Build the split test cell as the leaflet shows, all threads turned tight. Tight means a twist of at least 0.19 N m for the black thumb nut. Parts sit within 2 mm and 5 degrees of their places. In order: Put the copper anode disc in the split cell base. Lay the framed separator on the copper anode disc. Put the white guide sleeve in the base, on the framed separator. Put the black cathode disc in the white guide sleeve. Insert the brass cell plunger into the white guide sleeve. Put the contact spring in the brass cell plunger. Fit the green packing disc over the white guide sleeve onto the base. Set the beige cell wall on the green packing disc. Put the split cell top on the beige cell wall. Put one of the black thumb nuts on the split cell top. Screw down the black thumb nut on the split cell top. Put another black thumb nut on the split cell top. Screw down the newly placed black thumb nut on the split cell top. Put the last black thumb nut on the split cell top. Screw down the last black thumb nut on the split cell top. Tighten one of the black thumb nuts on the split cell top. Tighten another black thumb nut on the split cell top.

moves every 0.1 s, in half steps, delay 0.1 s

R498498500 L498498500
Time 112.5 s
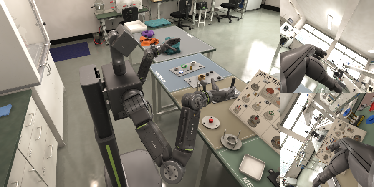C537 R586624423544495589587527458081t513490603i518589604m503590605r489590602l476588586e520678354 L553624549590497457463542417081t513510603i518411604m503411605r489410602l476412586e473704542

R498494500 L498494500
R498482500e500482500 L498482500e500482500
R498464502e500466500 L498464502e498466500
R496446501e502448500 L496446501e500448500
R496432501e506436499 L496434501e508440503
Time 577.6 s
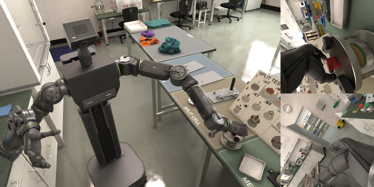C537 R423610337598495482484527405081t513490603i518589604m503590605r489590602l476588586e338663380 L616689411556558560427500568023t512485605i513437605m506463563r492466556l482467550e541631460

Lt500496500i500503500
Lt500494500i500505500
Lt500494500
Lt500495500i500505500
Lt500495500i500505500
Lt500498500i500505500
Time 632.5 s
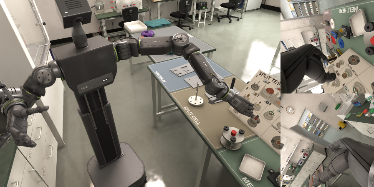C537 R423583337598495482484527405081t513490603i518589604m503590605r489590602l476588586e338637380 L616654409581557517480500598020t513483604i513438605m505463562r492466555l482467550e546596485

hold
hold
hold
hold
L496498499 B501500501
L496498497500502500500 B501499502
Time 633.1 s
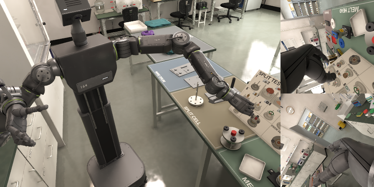C537 R423583337598495482484527405081t513490603i518589604m503590605r489590602l476588586e338637380 L616654409581557517480500598020t513483604i513438605m505463562r492466555l482467550e546595485

L495498495 B502499503
L493498493 B502499504
L491498492498502500500 B503499505
L489498490498504500500 B503499506
L490498488 B503499507
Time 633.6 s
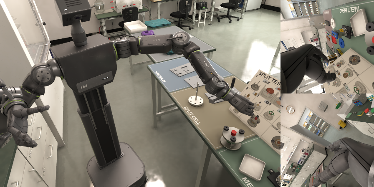C537 R425583336598495483485527405081t513490603i518589604m503590605r489590602l476588586e339637378 L616654409580557517480500598020t513483604i513438605m505463562r492466555l482467550e546596485

L488498486500504500500 B504498508
L486498486500504500500 B505498509
L484498483500506500500 B505498509
L485498479 B505498510
L483498479500506500500 B506497511
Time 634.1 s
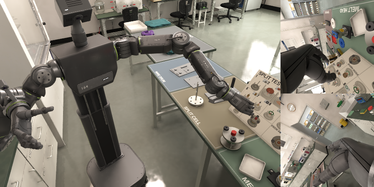C537 R430583334599495486488527405081t513490603i518589604m503590605r489590602l476588586e343637373 L616654409581557516480500598020t513483604i513438605m505463562r492466555l482467550e546596486

L481498479500506500500 B507497512
L480498474500506500500 B507497513
L478498472500508500500 B507497514
R498498502 L478498472500508500500 B508497515
L476498472500508500500 B508497515
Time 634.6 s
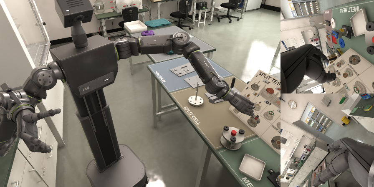C537 R437583331599495491492527404081t513490603i518589604m503590605r489590602l476588586e349637366 L616654409580557516480500598020t513483604i513438605m505463562r492466555l482467550e546596486

L476498470500508500500 B509496516
L475498468500508500500 B509496517
L473498465500508500500e500494478 B510496518
L474498463500510500500 B510496518
L474498463500510500500 B510496519
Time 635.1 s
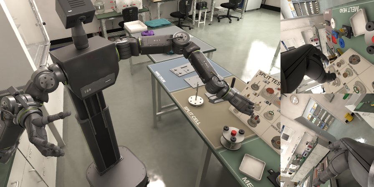C537 R447583327600495497498527404081t513490603i518589604m503590605r489590602l476588586e357636357 L616654409580557517480500598020t513483604i513438605m505463562r492466555l482467550e546595485

L472498461500510500500 B510496520
L470498461500510500500 B511496520
L468498460500510500500 B511495521
L468500458500512500500 B511495522
L467498456500512500500 B512495522
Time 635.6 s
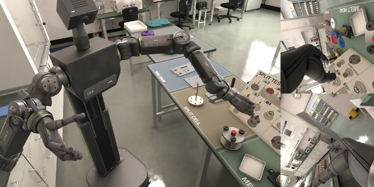C537 R459583324600495504505527404081t513490603i518589604m503590605r489590602l476588586e367636347 L617654410580557517480500598020t513483604i513438605m505463562r492466555l482467550e547595486

L467498456498512500500 B512495522
L467498454498512500500 B512495523
L465500454500512500500e500494474 B513495524
L463498454500512500500 B513495524
L465498452500512500500 B513495524
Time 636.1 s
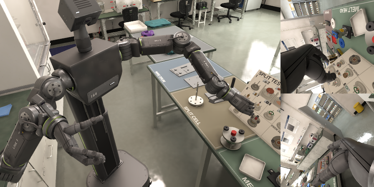C537 R472583322599495512513527405081t513490603i518589604m503590605r489590602l476588586e379637336 L617654409581557516480500598020t513483604i513438605m505463562r492466555l482467550e547595485

L464498450500512500500 B513495525
L463498452500512500500 B514494525
L461500451500512500500 B514494525
L462500449500514500500 B514494525
L462498449500514500500 B514495526
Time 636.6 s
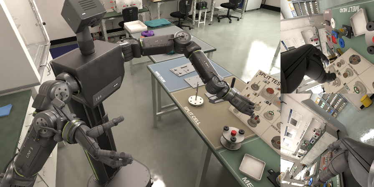C537 R487583320598495521522527406081t513490603i518589604m503590605r489590602l476588586e393636326 L617654409580557517479500598020t513483604i513438605m505463562r492466555l482467550e548595485

L462498449500514500500 B514495526
L462498449498514500500e502494476 B514494527
L462498449498514500500e504498472 B514494527
L460498447500514500500 B514494527
L460498447500512500500 B514495526
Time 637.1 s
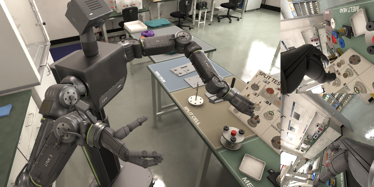C537 R504583320595495531531527409081t513490603i518589604m503590605r489590602l476588586e409636317 L617654409581557516480500598020t513483604i513438605m505463562r492466555l482467550e549595486

L460500449500514500500 B514494526
L462500449500514500500 B514494526
L462500449500514502500 B514494527
L460498447500514500500 B514495527
L460498449500514500500e504498472 B514494526
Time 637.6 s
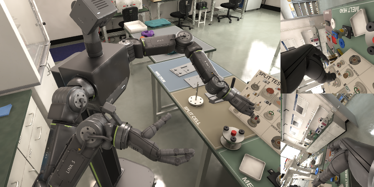C537 R520583321592495540539527412081t513490603i518589604m503590605r489590602l476588586e426636310 L617654409580557517480500598020t513483604i513438605m505463562r492466555l482467550e549595486

L462498449500514500500e504496472 B514494526
L462498449500514500500e504494474 B514494526
L462498449498512500500 B514495526
L462498449498512500500 B514495525
L461498451500512500500 B514495525
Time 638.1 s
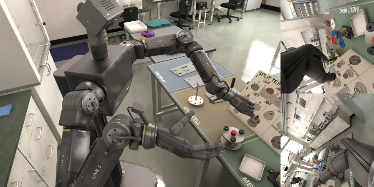C537 R535583324588495548547528416081t513490603i518589604m503590605r489590602l476588586e443636303 L616654408581557516480500598020t513483604i513438605m505463562r492466555l482467550e551595486

L463498454500512500500 B513494525
L463498452500514500500 B513494525
L463498452500514500500 B513495525
L463500452500512500500 B513495524
L465500456500512500500 B512495523
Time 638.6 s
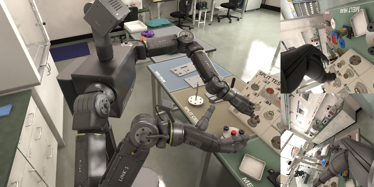C537 R550583328583495556555527421081t513490603i518589604m503590605r489590602l476588586e460636299 L616653408581557516480500598020t513483604i513438605m505463562r492466555l482467550e552595487

L464500458500512500500e506498477 B512495523
L465498456498512500500e506496477 B512495523
L466498458498512500500 B512495522
L468500458500510500500 B512495521
L468498458500510500500 B511496521
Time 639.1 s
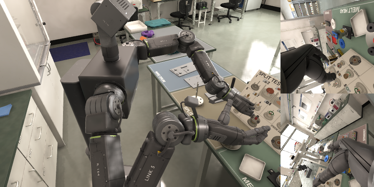C537 R562583333578495562561527426081t513490603i518589604m503590605r489590602l476588586e475636297 L616654408581557516480500598020t513483604i513438605m505463562r492466555l482467550e553595487

L470498461500510500500 B511496520
L470498463500510500500 B510496519
L469498465500510500500 B510495519
L471498465500510500500 B510496519
L473498465500510500500 B510496518
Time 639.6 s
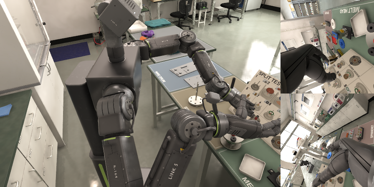C537 R573583338573495568566527430081t513490603i518589604m503590605r489590602l476588586e488636296 L616654408581557516480500598020t513483604i513438605m505463562r492466555l482467550e554595488

L475500468500510500500 B509496516
L476500470498508500500 B508496516
L474498472498508500500 B508497515
L476498472500508500500 B508497515
L478498474500508500500 B507497513
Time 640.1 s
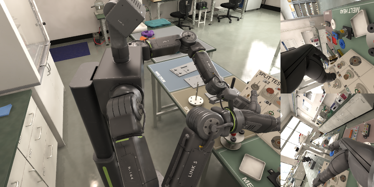C537 R582583342569495572570528434081t513490603i518589604m503590605r489590602l476588586e499636295 L616654407581557516481500598020t513483604i513438605m505463562r492466555l482467550e555596488

L479498476500506500500e505494485 B507497513
L479498476500506500500 B507498512
L481498479500506500500 B506498511
L483498481 B505498510
L484498483500504500500 B505497509
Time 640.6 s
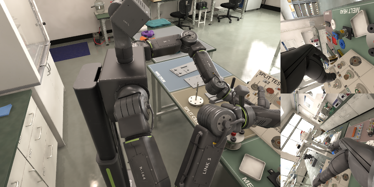C537 R589583346566495575573528437081t513490603i518589604m503590605r489590602l476588586e508636296 L616654407581557516481500598020t513483604i513438605m505463562r492466555l482467550e556595488

L484498485500504500500 B505498509
L488500486500504500500 B504498508
L488500488500504500500 B503499507
L489498490 B503499505
L489498492498504500500 B503499504
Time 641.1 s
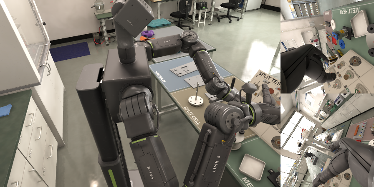C537 R592583349564495577575528439081t513490603i518589604m503590605r489590602l476588586e512636296 L616654407580557516481500598020t513483604i513438605m505463562r492466555l482467550e556596488

L491498494 B502499504
L495498495
L494498497 B501500502
hold
hold
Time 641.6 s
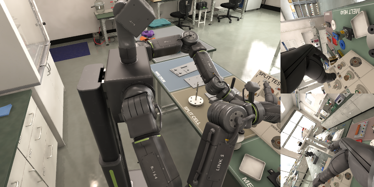C537 R594583350563495577575527440081t513490603i518589604m503590605r489590602l476588586e515636296 L616654407581557515481500598020t513483604i513438605m505463562r492466555l482467550e556596488

hold
hold
hold
Rm500498500
Ri498500500m500483498r500489501l500497502
Ri496500500m500460486r500467495l501480506
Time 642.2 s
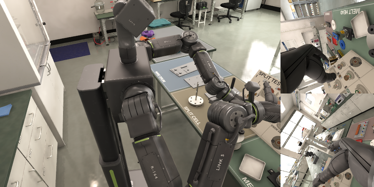C537 R594583350563495577575528440081t513490603i517589604m503584605r489587603l476587586e515636296 L616654407581557515481501598020t513483604i513438605m505463562r492466555l482467550e556596488

Ri496500500m501453466r501449473l505453495
Ri497500500m502468462r502458459l506450470
Rm501488473r502480461l504469461
Rr501495482l501493471
Rr500500496l500500488
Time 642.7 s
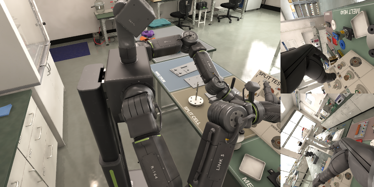C537 R594583350563495577575527440061t513489603i513589604m505537564r492533559l482532554e515636296 L616654407581557515481501598020t513483604i513438605m505463562r492466555l482467550e556596488

Rt500501500i500499500r500500497l500501496 Lt500502500i500498500
R497510506498498500500t500506501i500494501 L498508502500498500500
R498526512494496499500t500511501i500489501 L498522502500494500500
R501556520488492500500t500515501i500485501 L496550501500486500500
R501588529482488501500t500513500i500486500 L495578503500478500500
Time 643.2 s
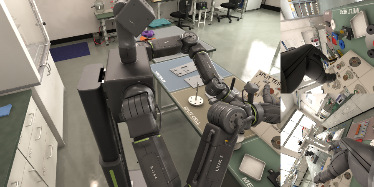C537 R594587352562497579577526441044t513500605i513577605m505537563r492533556l482533550e513639297 L616657407580557518478500598023t513485604i513436605m505463562r492466555l482467550e557599487

R502612537477486502500t500512500i500487500 L495600503500474500500e504580460
R504626541475484502500t500513500i500488500 L495608503500472500500
R503632543475482502500t500512500i500488500e445532513 L495594503500476500500
R503634543473482502500t500509500i500495500e450522510 L496572501500482498500
R503634543473482502500t500502500i500496500 L496544501500488498500
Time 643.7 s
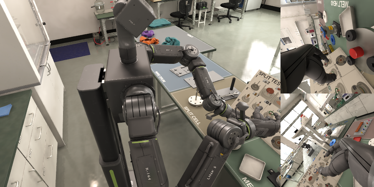C537 R595613360552512585583517447017t513519605i513559605m505537563r492533556l482533550e502647301 L615677408576558531462500592023t513485604i513436605m505463562r492466555l482467550e557615480

R503632543473482502500t500503500
R505632543473482504500t500505499i500493499m500500499r500500499
R505632543473482504500t500501500i500499500
R505632545473482502500t500505499i500495499
R503632543473482502500t499500500i499502500
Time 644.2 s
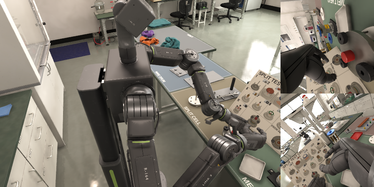C537 R596638368542527587588510454012t513522604i513555605m505537562r492533555l482533550e497650303 L615680408575557533459500591023t513485604i513436605m505463562r492466555l482467550e556617478

R503632543471482501500e513508510
R503632543471482503500
R505632545471482501500t500499500
R505634545473482504500
R503630545473482502500
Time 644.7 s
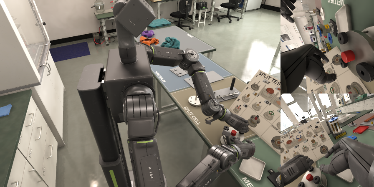C537 R598670377529546584594503466012t512522604i513556605m505537562r492533555l482533550e500654307 L615680408575557533459500591023t513485604i513436605m505463562r492466555l482467550e556617478

R504626541473482502500
R502606535477484502500
R502582527484488501500
R499548518489494502500
R498522510
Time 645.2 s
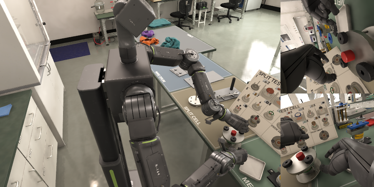C537 R598691384520558579597500476012t512522604i513556605m505537562r492533555l482533550e505657313 L615680408575557533459500591023t513485604i513436605m505463562r492466555l482467550e556617478

hold
R498500502
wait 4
R495496503 L497498504
hold
hold
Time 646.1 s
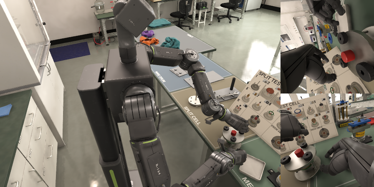C537 R598692384519559579597500476012t512522604i513556605m505537562r492533555l482533550e505658313 L615680408575557533459500591023t513485604i513436605m505463562r492466555l482467550e556617478

hold
R499504508
R501510516
R505520529
R510530540498500498500
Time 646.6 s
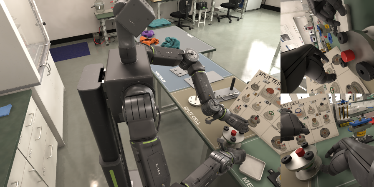C537 R599694386519559579597500476012t512522604i513556605m505537562r492533555l482533550e506659315 L615680408575557533459500591023t513485604i513436605m505463562r492466555l482467550e556617479

R511534544
R511532544
R508526538
R505520531
R503514521
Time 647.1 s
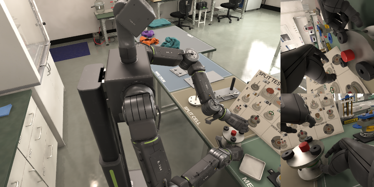C537 R601700395520559578597499476012t512522604i513556605m505537562r492533555l482533550e508664324 L615680408575557533459500591023t513485604i513436605m505463562r492466555l482467550e556617479

R502510514
R501504508
R499502506
hold
hold
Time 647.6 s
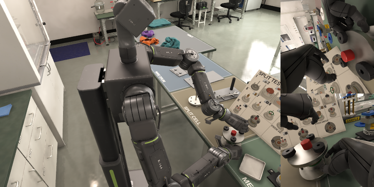C537 R602702397520559578597499476012t512522604i513556605m505537562r492533555l482533550e508665327 L615680408575557533459500591023t513485604i513436605m505463562r492466555l482467550e556617479

hold
Rt500504500i500496500
hold
Rt500504500i500496500
Rt500503500i500496500
Rt500503500i500496500
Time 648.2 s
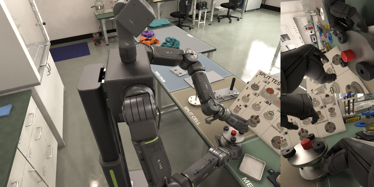C537 R602702397520559578597499476005t512527604i513552605m505537562r492533555l482533550e508665327 L615680408575557533459500591023t513485604i513436605m505463562r492466555l482467550e556617479

Rt500503500i500496500
Rt500503500i500495500
Rt500504500i501495500
Ri501495500
Rt500504500i500499500
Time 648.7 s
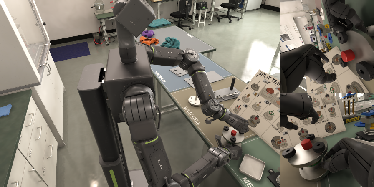C537 R602702397520559578597499476000t513531604i514546606m505537562r492533555l482533550e508665327 L615680408575557533459500591023t513485604i513436605m505463562r492466555l482467550e556617479

Rt501504499i501494498
Rt501513495i502485494m500500498r500501498l501500498
Rt502520491i504478489m501500497r500500497
Rt503521490i505477488l501500498
Rt503522490i505476488m500500497r500500498l500500498
R498498500r500500498l500500498
Rm500500497r500500498l500500498
Rr500500498l500500498
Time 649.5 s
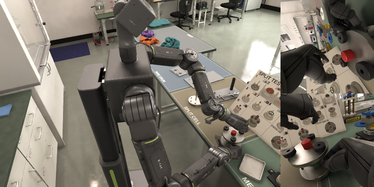C537 R602702397520559578597499476000t512533604i514544605m505537557r492533551l482533546e508665327 L615680408575557533459500591023t513485604i513436605m505463562r492466555l482467550e556617479

hold
Rm500500498r500501498l500501498
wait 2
Rm500501498r500501499l500501499 L498506500
L498512500
L498526498
L499536496
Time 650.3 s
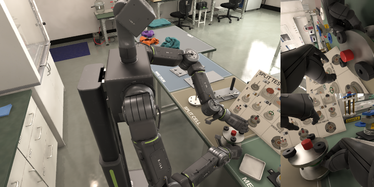C537 R602702397520559578597499476000t512533604i514544605m505538553r492535548l482535543e508665327 L615681408575557533459500591023t513485604i513436605m505463562r492466555l482467550e556618478

Rr499501499 L499540496
L498538498
L498530498
L498520500t500497500i500502500
L496510499t500495500i500504500
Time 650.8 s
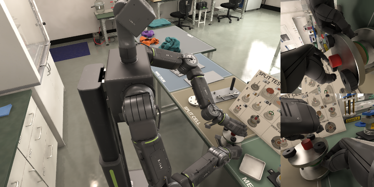C537 R602702397520559578597499476000t512533604i514544605m505538553r491536547l482535543e508665327 L616689408575557534459500591023t513485604i513436605m505463562r492466555l482467550e555624476

L498504500502500500500i500504500
Lt500496500i500504500
Lt500497500i500504500
Lt500499500i500504500
Lt500502500i500504500
